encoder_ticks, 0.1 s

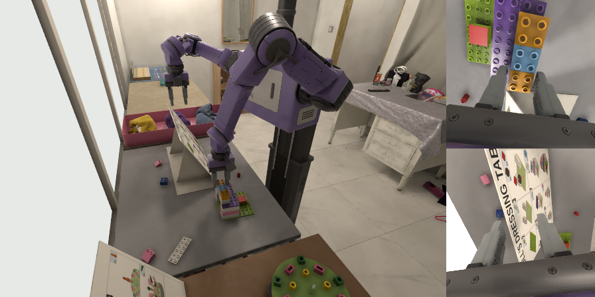R joints 130 69 65 129 -35 -112 19, 380 -241 343, 0 0 -100, -97 26 0, 47. L joints 127 -2 30 119 -57 -29 -19, 364 74 108, 0 0 -100, 95 -32 0, 39. Torso joints 826. Base. Camera 707 629 667, -46 -72 -53, -84 54 0
3526,2835,2789,3521,1646,779,2260,47,3495,2023,2386,3403,1404,1721,1832,39,826,0,0,2048

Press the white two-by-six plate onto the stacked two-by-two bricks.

3526,2835,2789,3522,1645,779,2260,47,3519,2045,2401,3418,1426,1696,1822,45,826,0,0,2048
